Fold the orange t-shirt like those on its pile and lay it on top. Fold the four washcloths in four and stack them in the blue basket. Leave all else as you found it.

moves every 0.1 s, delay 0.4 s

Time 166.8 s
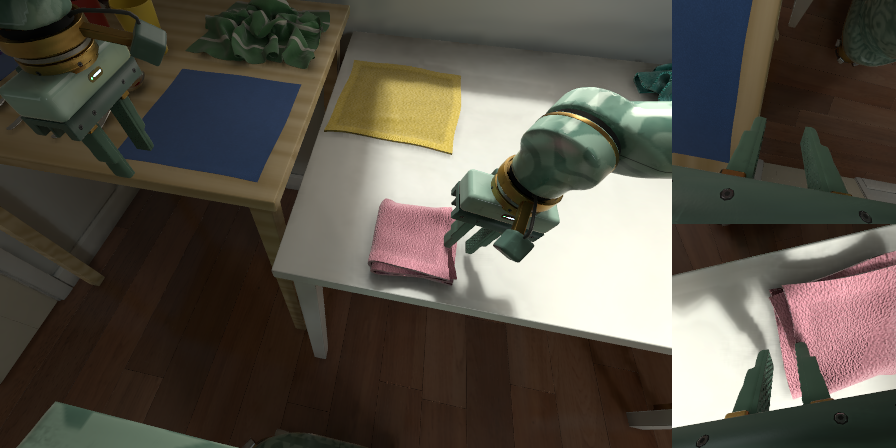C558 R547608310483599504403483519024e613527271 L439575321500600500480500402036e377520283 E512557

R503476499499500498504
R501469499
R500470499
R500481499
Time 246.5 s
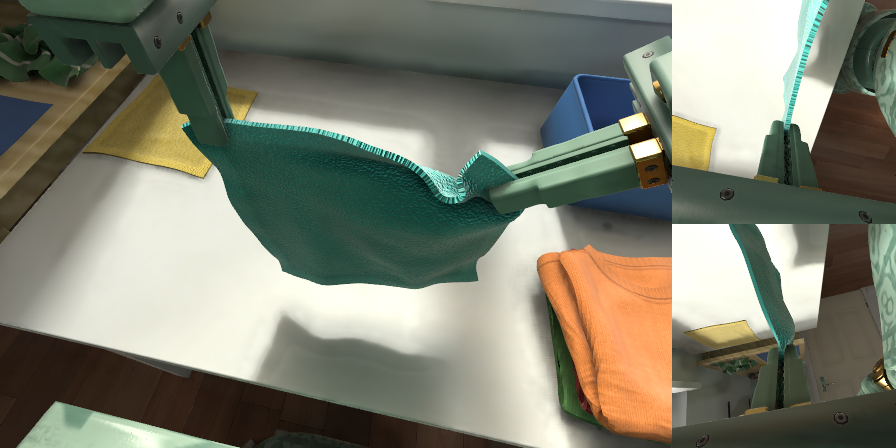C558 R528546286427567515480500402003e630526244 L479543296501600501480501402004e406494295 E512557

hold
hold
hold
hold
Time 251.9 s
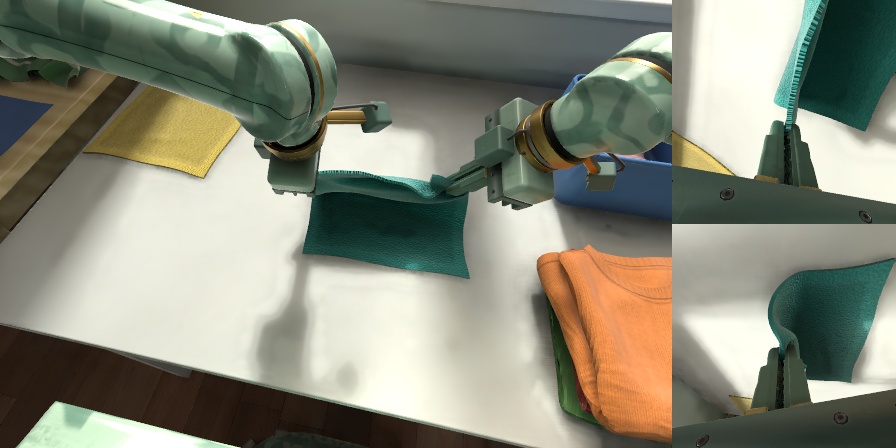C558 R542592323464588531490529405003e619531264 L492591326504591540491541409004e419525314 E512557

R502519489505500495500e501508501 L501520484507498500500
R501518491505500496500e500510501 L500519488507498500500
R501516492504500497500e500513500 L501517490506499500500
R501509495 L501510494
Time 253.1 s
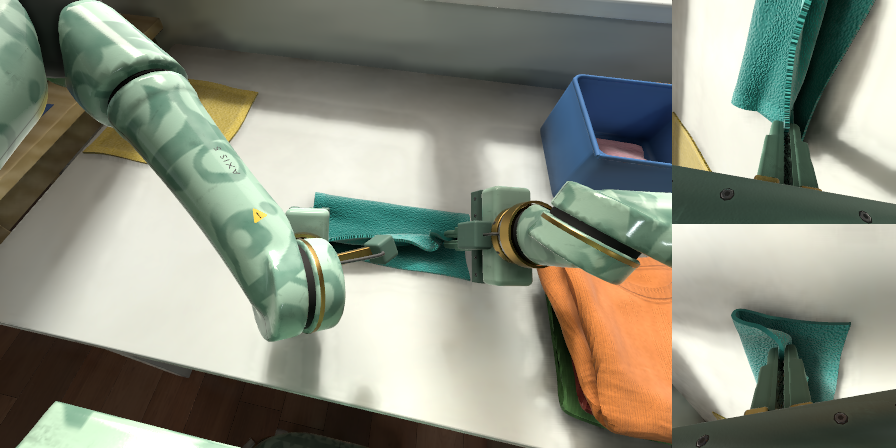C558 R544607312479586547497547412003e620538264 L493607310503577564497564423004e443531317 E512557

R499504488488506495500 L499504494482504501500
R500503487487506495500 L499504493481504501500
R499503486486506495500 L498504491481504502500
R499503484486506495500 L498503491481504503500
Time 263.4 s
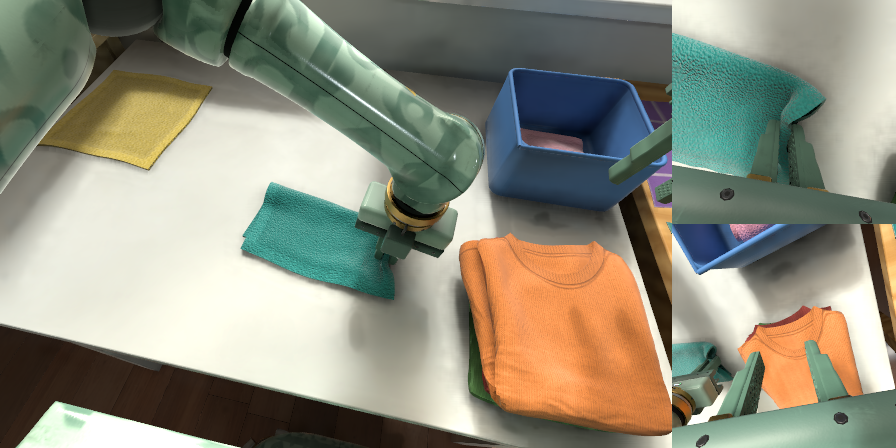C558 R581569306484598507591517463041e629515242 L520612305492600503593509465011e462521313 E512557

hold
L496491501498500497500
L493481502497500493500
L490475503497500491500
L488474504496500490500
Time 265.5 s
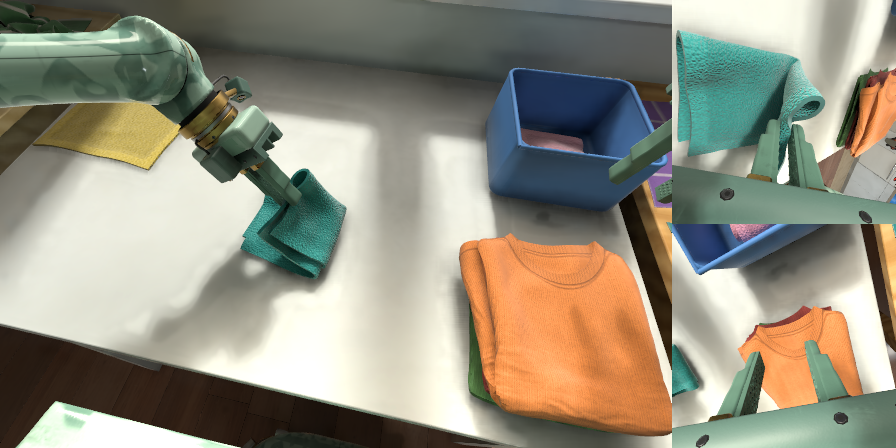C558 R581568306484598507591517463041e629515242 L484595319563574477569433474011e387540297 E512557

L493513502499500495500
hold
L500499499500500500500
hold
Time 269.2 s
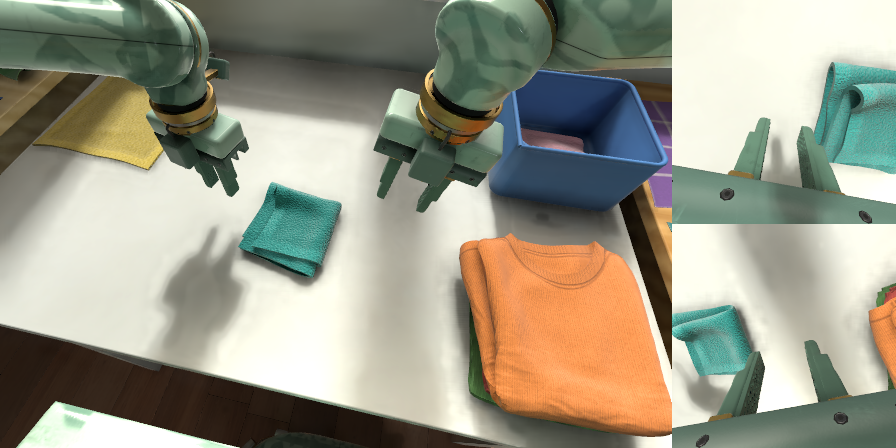C558 R520584313484599505594517470041e594517282 L457597329500600500588500453029e393525300 E512557

R482510502 L486484500500514500500
R483510502 L486486499500513500503
R485509502 L487488499499512501500
R487508501 L487488498499512501500
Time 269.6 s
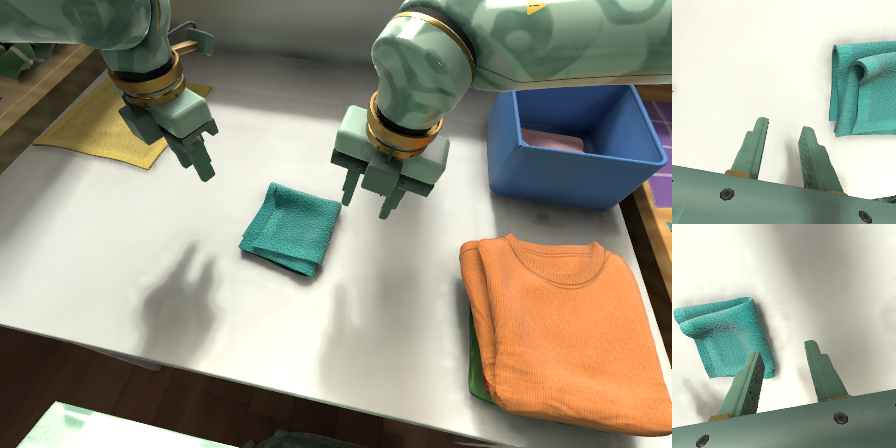C558 R509590314484599505594517470041e584521287 L451589330501600500577500437032e387523295 E512557

R489507500 L488489498500511500500
R490506500 L489491498500510500500
R492506501 L489492498500509500500
R494505501 L491493498500507500500
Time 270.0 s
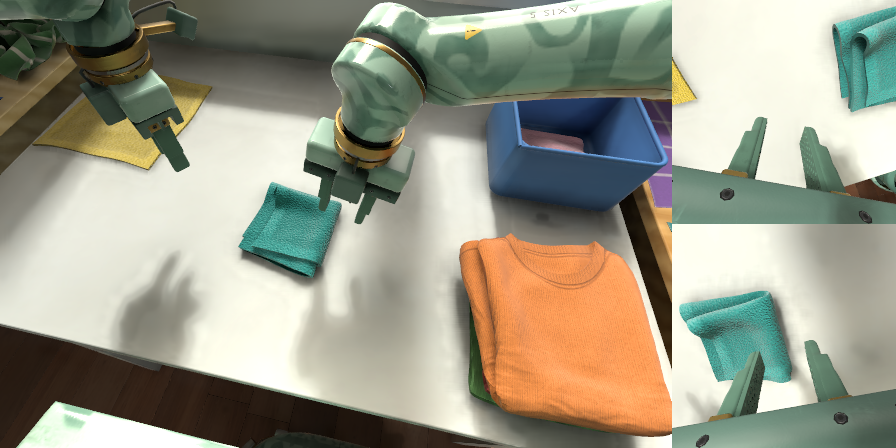C558 R502594315484599505594517470041e577524290 L445583330500600500564500423035e383523291 E512557

R497502500 L494496498500504500500
hold
R500500499
hold
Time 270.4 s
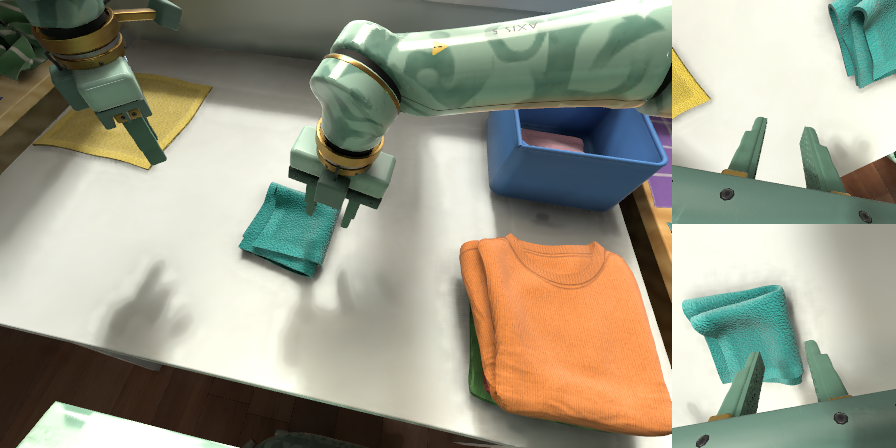C558 R497597316484599505594517470041e573526291 L440579329500600500551500414035e380523288 E512557

hold
R503503498500499500500
R506507497
R507510497
R506511498
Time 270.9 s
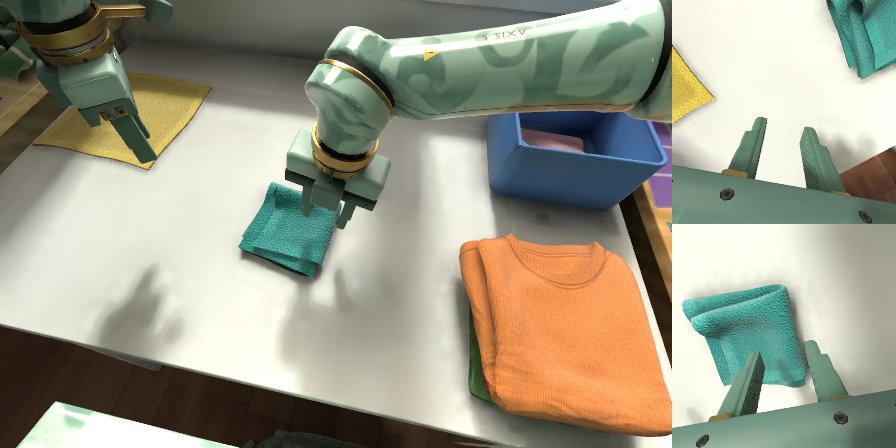C558 R496598316483598505594517470041e572527292 L438578329500600500548500412035e379523286 E512557

R503512498500499500500
R501514498
R498514500
R495513501
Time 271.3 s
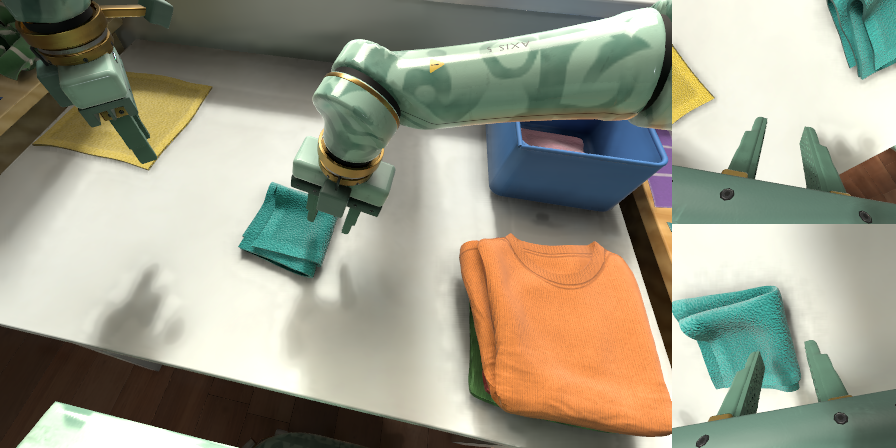C558 R498601315483599505594517471041e574528291 L438578329500600500548500412035e379523286 E512557

R492510502
R490507503501500500500
R490506502
R492506501
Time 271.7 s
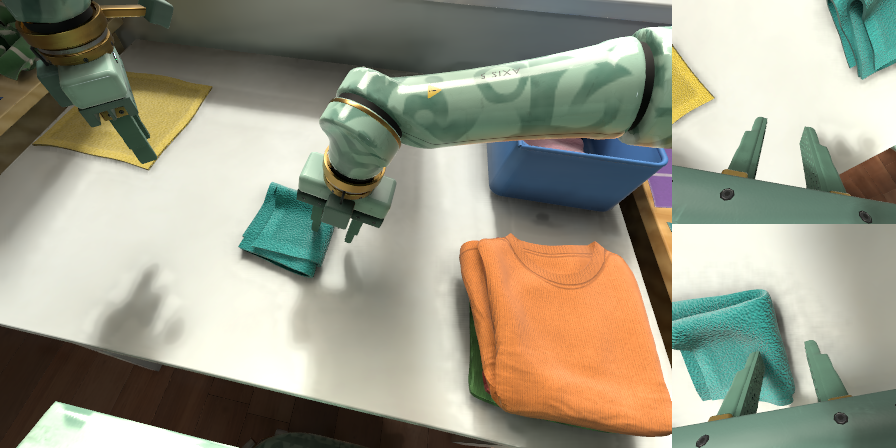C558 R499607315484599505594517471041e574532292 L438578329500600500548500412035e379523286 E512557

R495504501
hold
hold
hold
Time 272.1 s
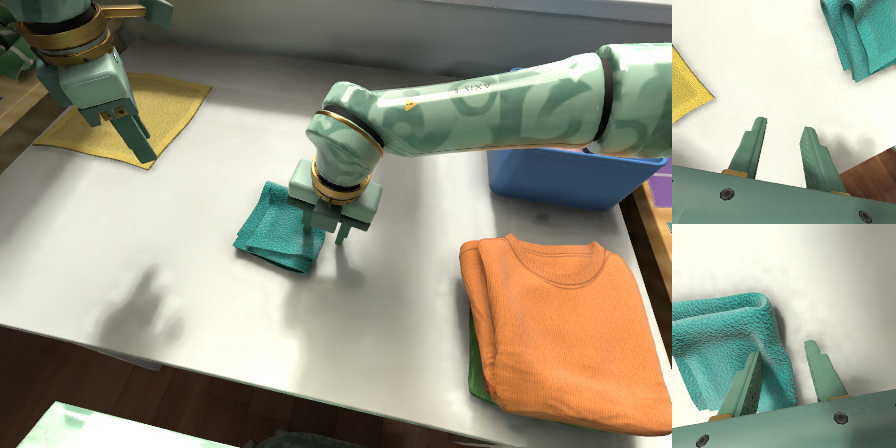C558 R495610316483598505594517472041e570535293 L438578329500600500548500412035e379523287 E512557

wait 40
R500503499500500499494
R499503500
R499503500499500499492
R498502500
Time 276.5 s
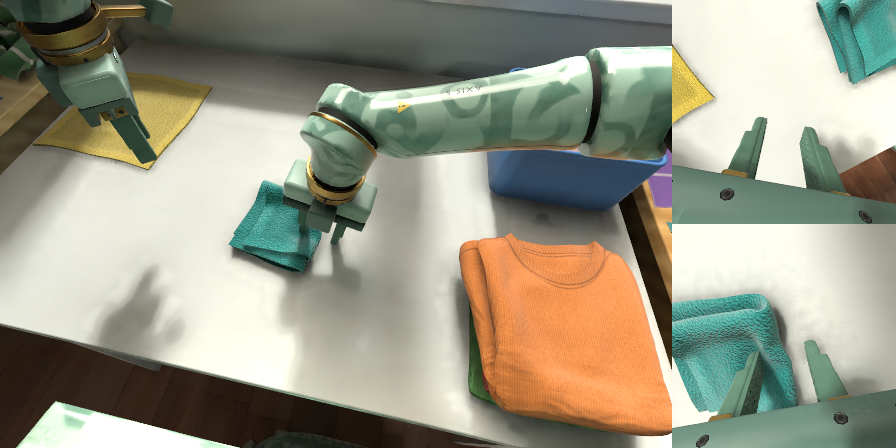C558 R494611317483598506594518472041e569535293 L438578329500600500548500412035e379523287 E512557

R499503500499500499493
R498503500
R498503500500500499490
R498503500500500499490
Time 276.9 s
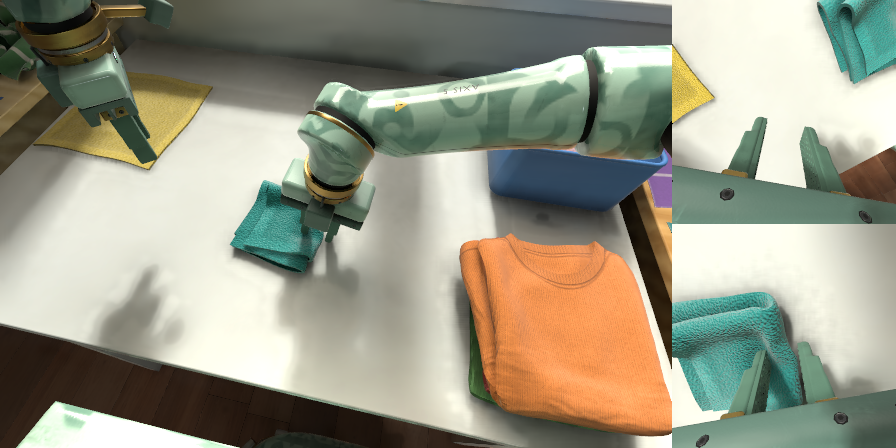C558 R493610317483598505594518472028e568535293 L438578329500600500548500412035e379523287 E512557

R498503500500500499492
R497503500500500500493
R497504501500500500495
R497504501500500500495
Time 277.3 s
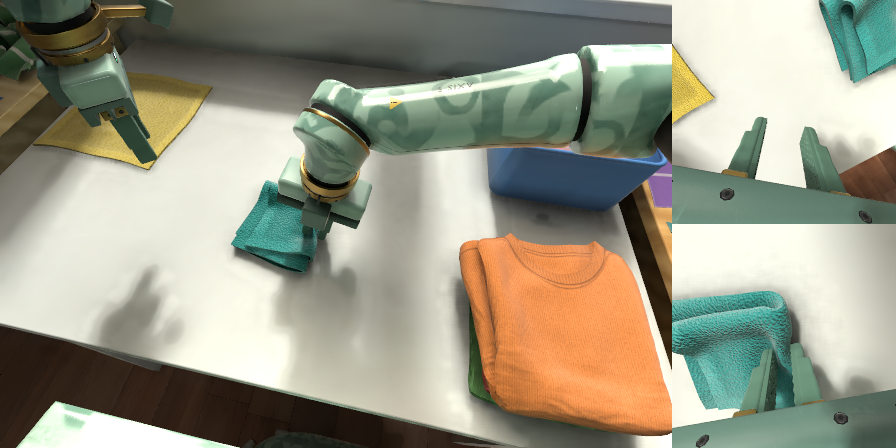C558 R492610317483598505594518472015e567535293 L438578329500600500548500412035e379523287 E512557

R497504500500500499495
R498504500499500500495
hold
R499505500500500500500
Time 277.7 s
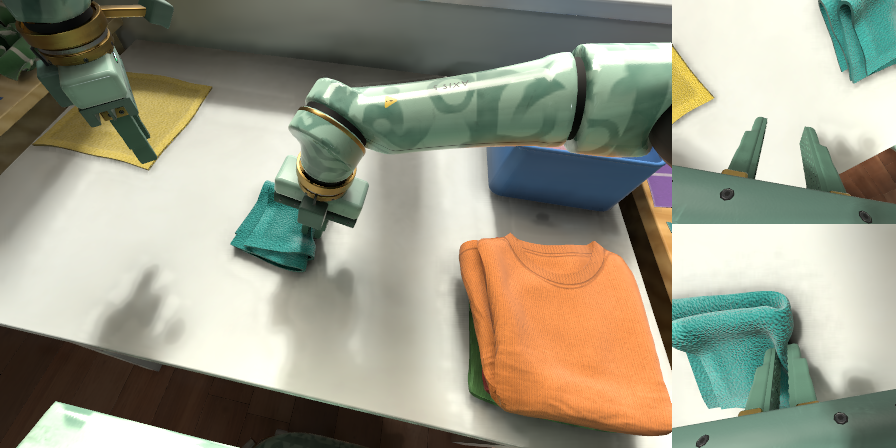C558 R491610317483598506594518472009e566535293 L438578329500600500548500412035e379523287 E512557

hold
R499504500
L500500500
hold
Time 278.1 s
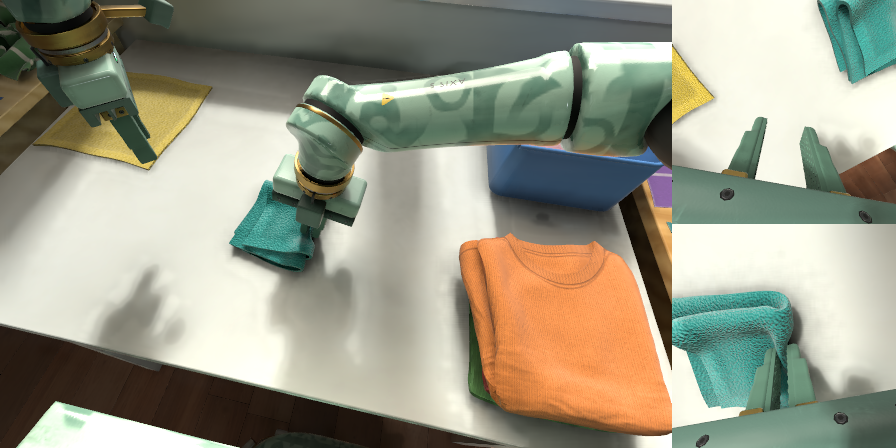C558 R491610318483598505594517472008e565535293 L438578329500600500548500412035e379523287 E512557

hold
R496496500500500499500
R493488500499500497500
R492481501499500496500
R494475501499500497500
R497471501499498497500
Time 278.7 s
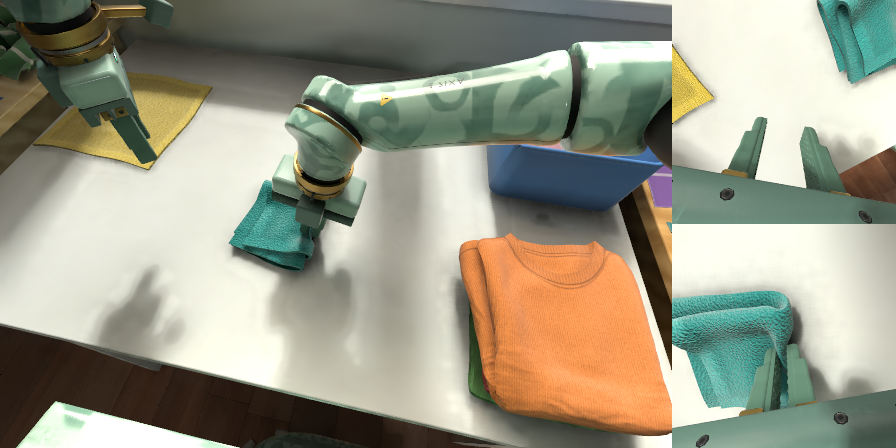C558 R490609318484599505594517472008e565535293 L438578329500600500548500412035e379523287 E512557

R500470502499496496500
R502467502499493496500
R505465503499491496500
R508464505499490496500
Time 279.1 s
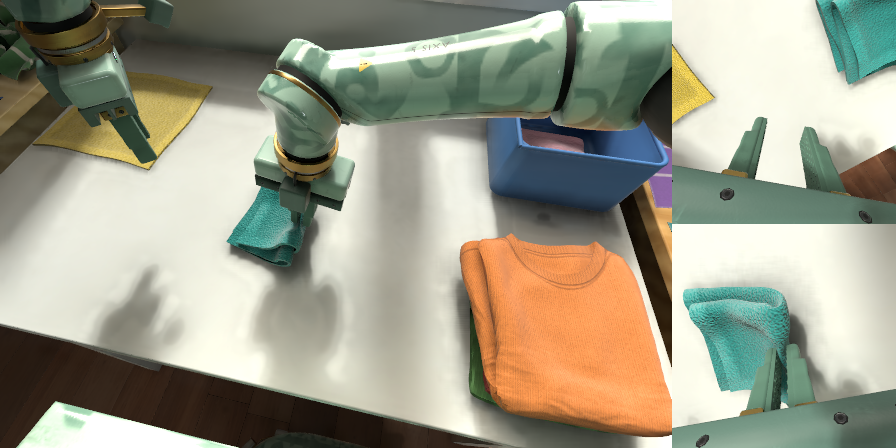C558 R488601318489599504595512472008e560530293 L439578329500600500548500412035e379523287 E512557

R510463506500490496500
R512465506500489495500
R515468507499488496500
R518470509499487497500
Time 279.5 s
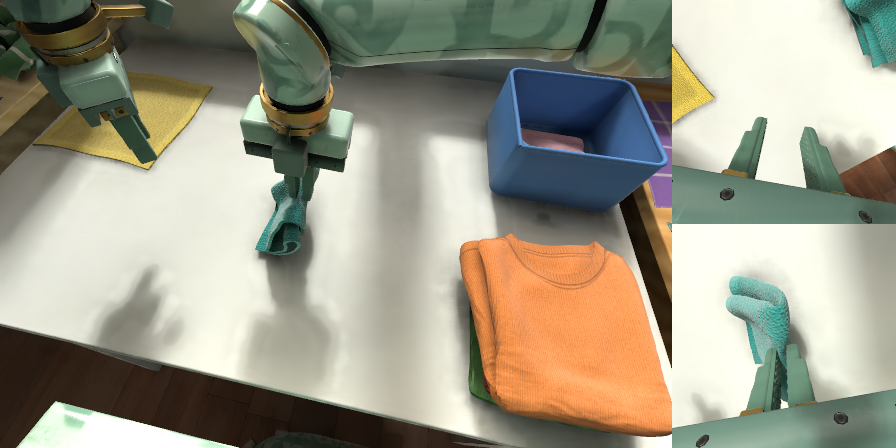C558 R489587319494600501598506482008e558520292 L439578329500600500548500412035e379523287 E512557

R522472510500486499500
R526474511500485500500
R531474512500485500500
R536475514500484499500
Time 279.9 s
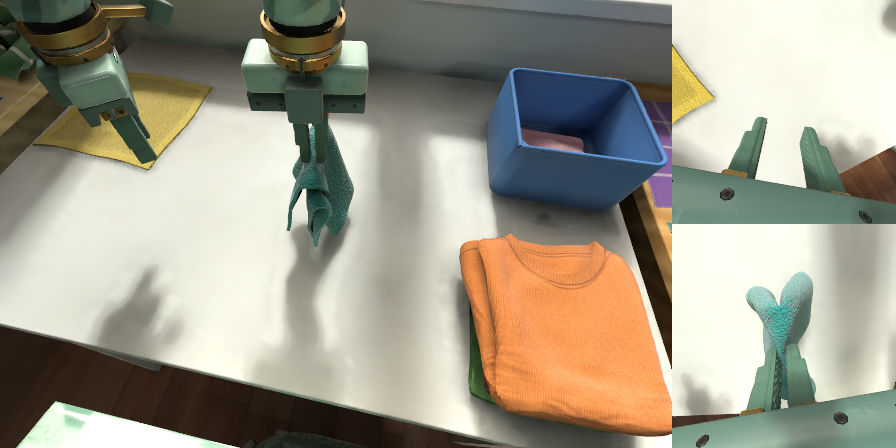C558 R495572322499600500600501499008e558510289 L439578329500600500548500412035e379523287 E512557

R539475515500484499500
R542477515500484500500
R544480515500484500500
R546483516500484500500
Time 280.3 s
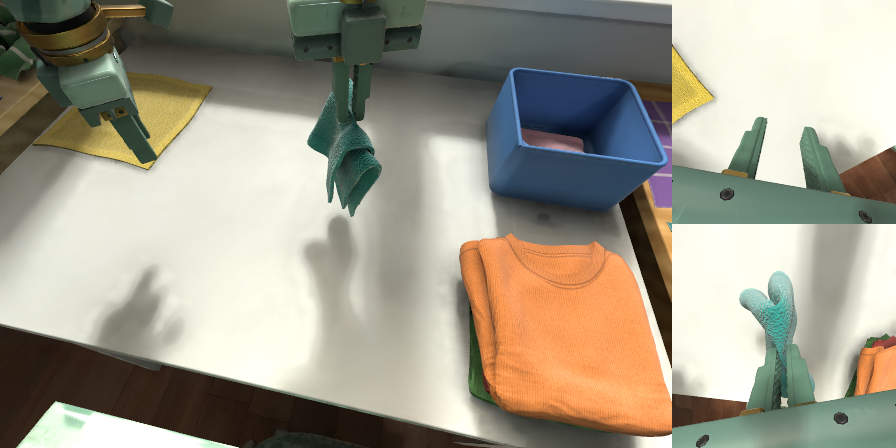C558 R506561327500600500598500520007e564504286 L439578329500600500548500412035e379523286 E512557

R545486516500484499500
R543490515500484499500
R542493514500484499500
R541496514502484498500
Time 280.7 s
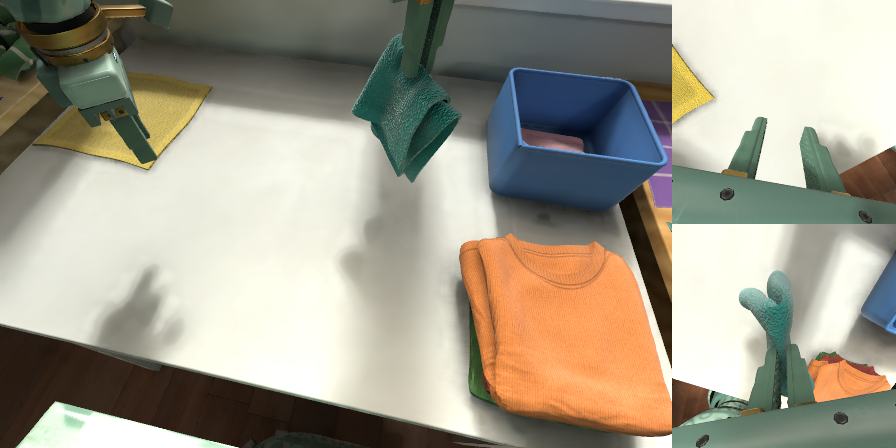C558 R525552334500600500590500543007e574499282 L438578329500600500548500412035e379523286 E512557

R539498513505485497500
R538499513507485496500
R538499512507485496500
R537500512506486496500
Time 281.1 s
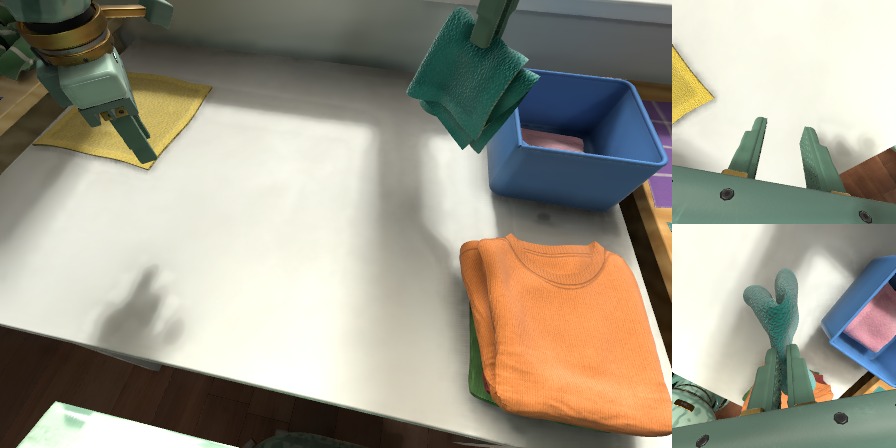C558 R543548340500600500578500562007e581498280 L439578329500600500548500412035e379523286 E512557

R536500511506486496500
R536499511506486496500
R535499510506487496500
R533499509506488496500
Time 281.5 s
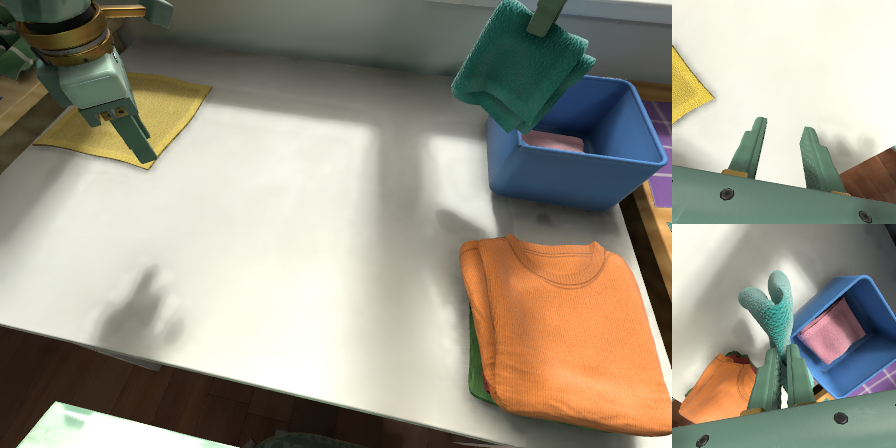C558 R560548346504599510563489577007e589498277 L439578329500600500548500412035e379523286 E512557

R531499509505488497500
R531499509505489497500
R529500508505490497500
R527499507505490497500
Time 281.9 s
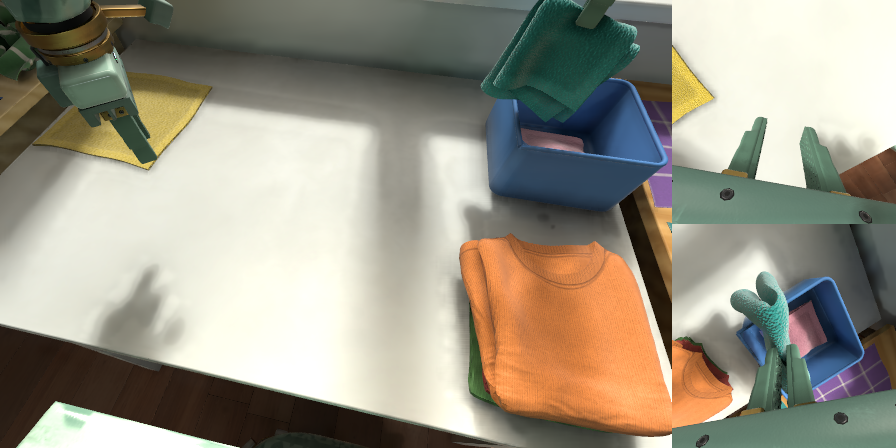C558 R575548351507598520546479586007e596500273 L438578329500600500548500412035e379523286 E512557

R525499507504491497500
R523499506504492498500
R519499505503493498500
R511499503
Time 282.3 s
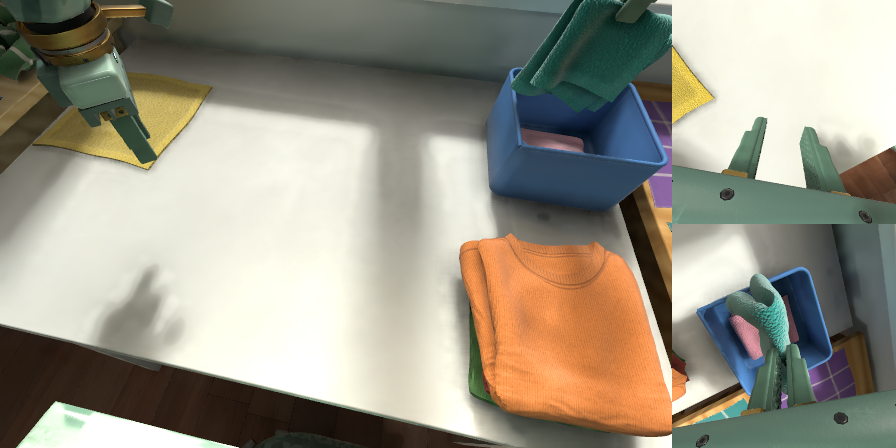C558 R588548355508596528531471591007e602502270 L438578329500600500548500412035e379523286 E512557

R504499501501498499500
hold
R500499499
hold
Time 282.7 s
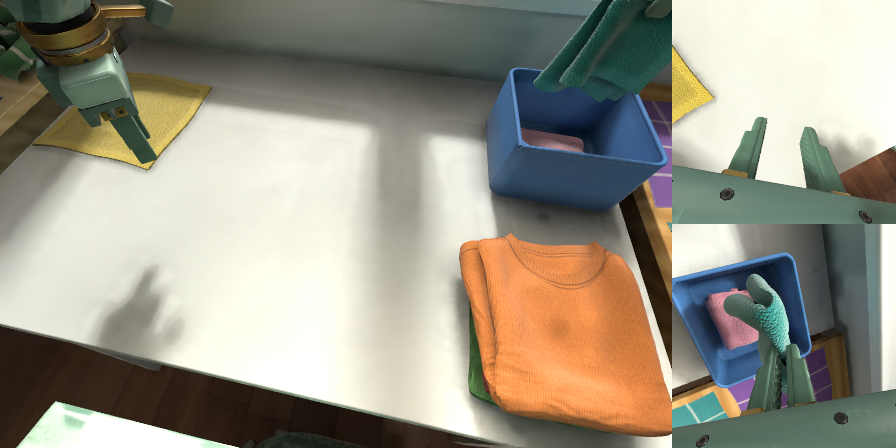C558 R597548357507594533520466592007e606504269 L438578329500600500548500412035e379523286 E512557

hold
hold
hold
hold
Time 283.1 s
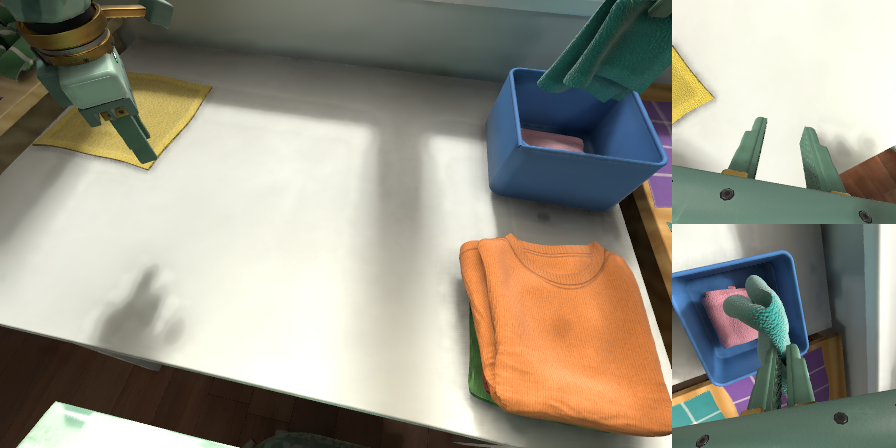C558 R597548358507594534519465592007e606504268 L438578329500600500548500412035e379523287 E512557

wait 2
R500504503501500500500
R500510507503500500500
R501514510504499499500
R501516510505499499500
R501517510506500499500
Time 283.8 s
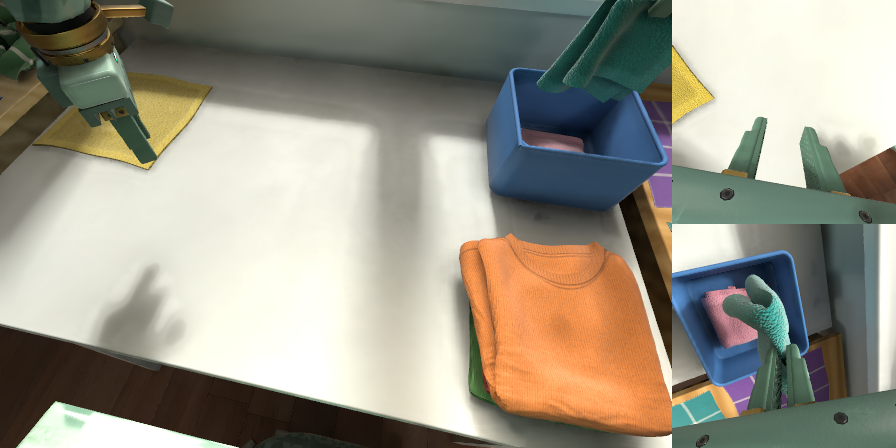C558 R597548358507594534519465592007e606504268 L439578329500600500548500412035e379523286 E512557

R501519510506500499500
R502521509506500499500
R502524509505500499500
R502526508504500499500
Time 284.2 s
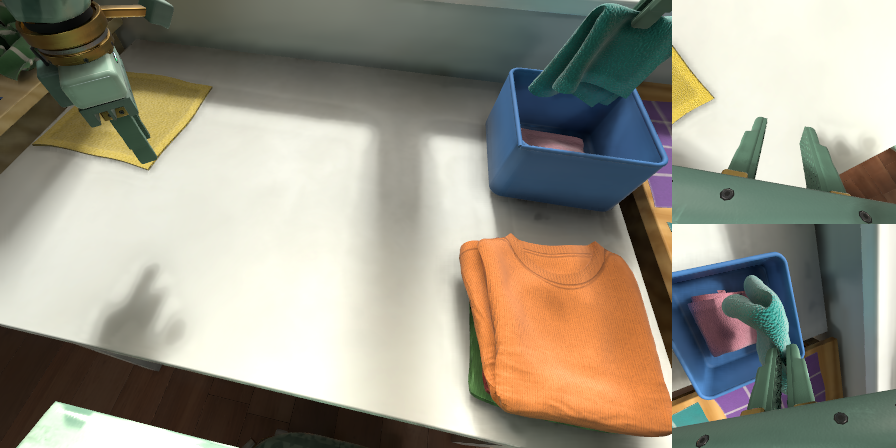C558 R597554361508592538518461590007e607508270 L439578329500600500548500412035e379523286 E512557

R501528508503499499500
R501528506
R500526502501500500500
R498521491498500501500
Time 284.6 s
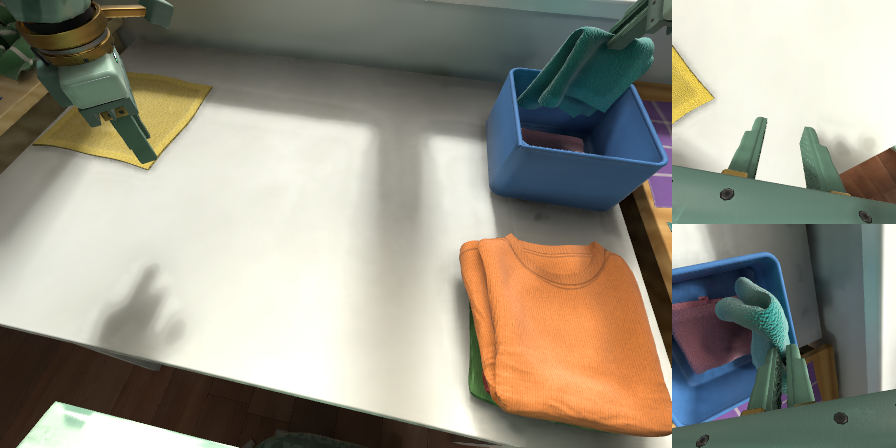C558 R598563366509589545518454587007e609514270 L438578329500600500548500412035e379523286 E512557

R496517480494500501500
R496516475491500501500
R496517474490500502500
R495519476490500502500e502499498
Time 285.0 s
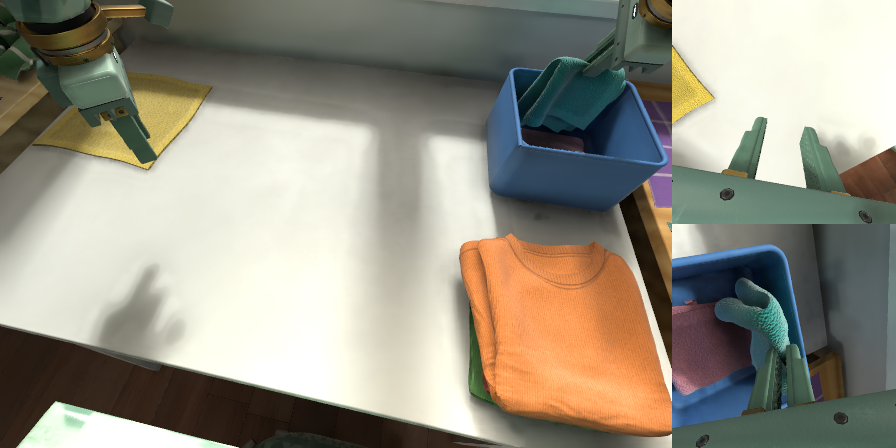C558 R599575369510587548517451586007e609520272 L438578329500600500548500412035e379523286 E512557

R496520478489500502500
R496520480489500502500
R496520482489500502500
R497519484490500502500
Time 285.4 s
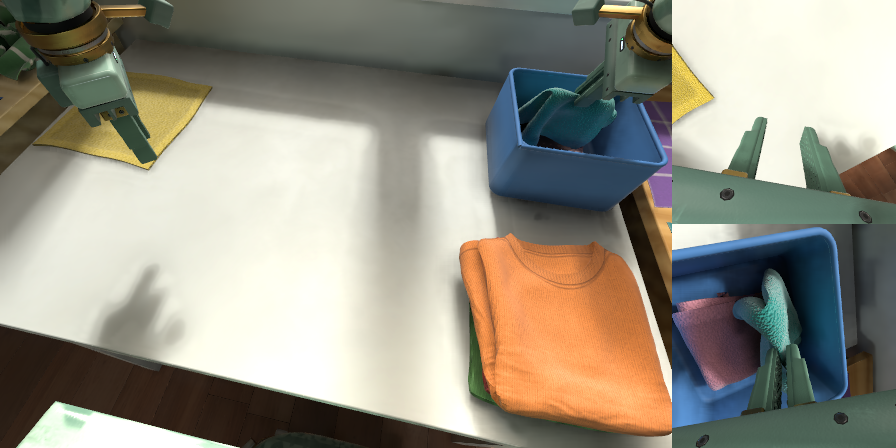C558 R597583360508592538518462591007e612521270 L439578329500600500548500412035e379523286 E512557

R497517485491501502500
R497515486492501502500
R498513488492500502500
R498511489493500502500
